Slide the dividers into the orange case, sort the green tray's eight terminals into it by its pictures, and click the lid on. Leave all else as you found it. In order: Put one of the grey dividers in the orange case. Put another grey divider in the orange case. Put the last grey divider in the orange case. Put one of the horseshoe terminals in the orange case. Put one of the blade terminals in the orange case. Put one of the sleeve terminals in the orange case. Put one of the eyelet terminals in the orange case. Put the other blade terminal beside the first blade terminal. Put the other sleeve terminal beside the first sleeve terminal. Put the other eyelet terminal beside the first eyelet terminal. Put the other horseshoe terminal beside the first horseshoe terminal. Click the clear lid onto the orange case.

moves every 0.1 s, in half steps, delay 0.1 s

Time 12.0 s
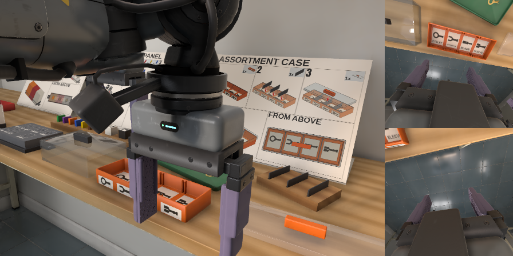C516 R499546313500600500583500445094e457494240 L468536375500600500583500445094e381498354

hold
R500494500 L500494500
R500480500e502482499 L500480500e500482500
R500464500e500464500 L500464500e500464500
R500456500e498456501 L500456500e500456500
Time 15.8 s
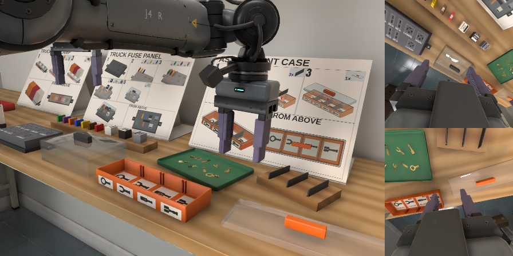C516 R526546369499600500578501438052e462490314 L425525440500600499599500486094e355489386

R601534516500520498500 L483500510500496500500
R601532517499520498492
R599530517499520498500 L500500500
R591528513500518498496
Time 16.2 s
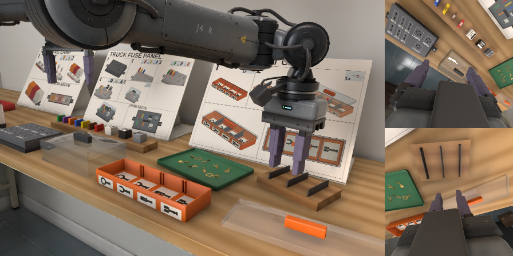C516 R548554372499600500568501427033e473488334 L420525443500600500600500491094e353489386

R568520510500512498500
R543512508499508498500
R522504503
R508500500500502498500
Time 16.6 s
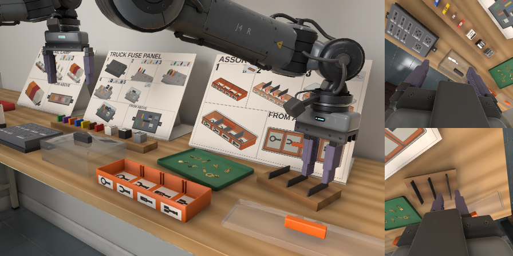C516 R562559375499600500560500420029e484482345 L420525443500600500600500491094e352489386

hold
hold
R500500500
hold
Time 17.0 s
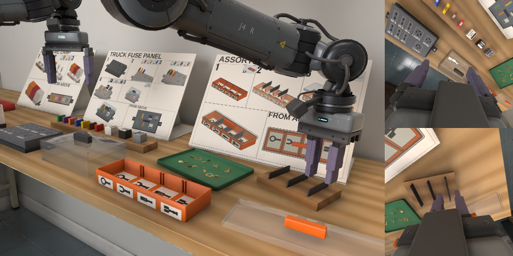C516 R563559375500600500560500420029e485482346 L420525443500600500600500491094e352489386

hold
R500500498
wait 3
R501512504500498500486
R502526509500498500482
R503530507
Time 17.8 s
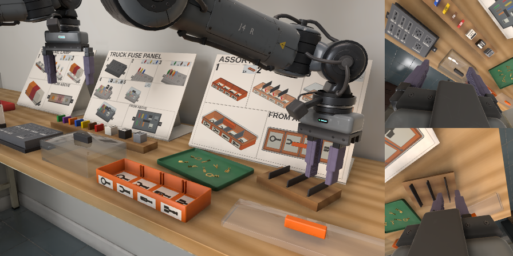C516 R563560375500600500560500420029e485482346 L420525443500600500600500491094e352489386

R501526502
R502516500
hold
hold
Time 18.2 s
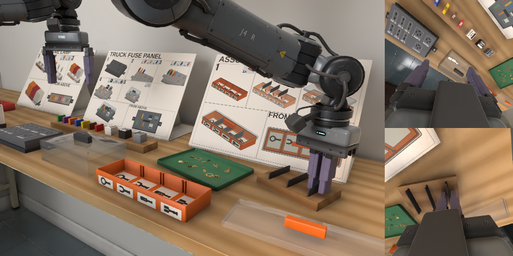C516 R564565376500600500560500420011e487481348 L420525443500600500600500491094e352489386

R500500500500500500488
R498500500
hold
hold
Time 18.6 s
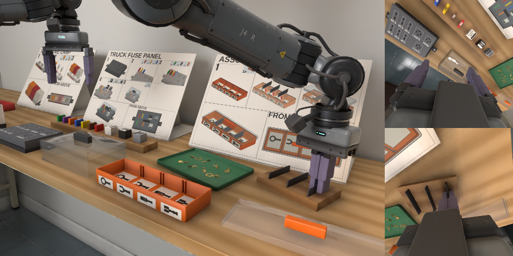C516 R564565376500600500560500420002e487481348 L420525443500600500600500491094e352489386

hold
hold
R500486500
R500468500e493504496
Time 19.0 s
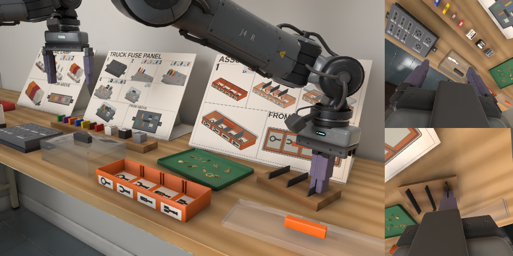C516 R564565376500600500560500420001e487481348 L420525443500600500600500491094e352489386

R494448499500496500500e487510485
R480438497500494500500e481518467
R449452496500492500500e463524454
R421476494500490500500
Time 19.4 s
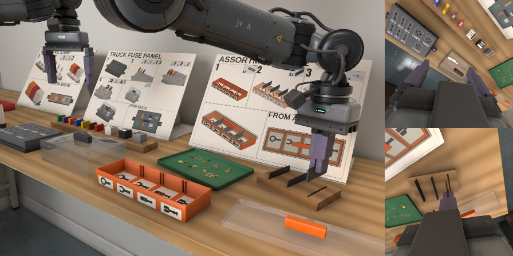C516 R561553376501600500563500422001e484483344 L420525443500600500600500491094e353489386

R401494493500490502500
R395500492500490502500
R393502491500488500500
R391502491500488500500
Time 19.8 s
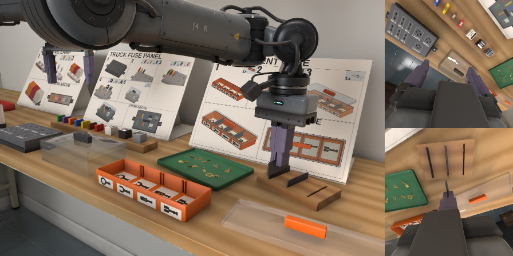C516 R540551374501600500569500427001e470489331 L420525443500600500600500491094e353489386

R389502490500490502500
R393500491500490502500
R393502493500490502500
R393504491500490502500
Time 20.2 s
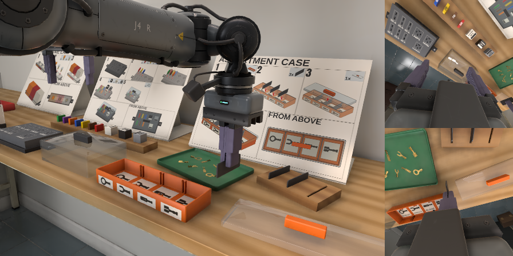C516 R516551372501600500575500433001e458490316 L420525443500600500600500491094e353489386

R399508493500488500500
R411514494500490500500
R441522496500492502500
R472524497500494502500
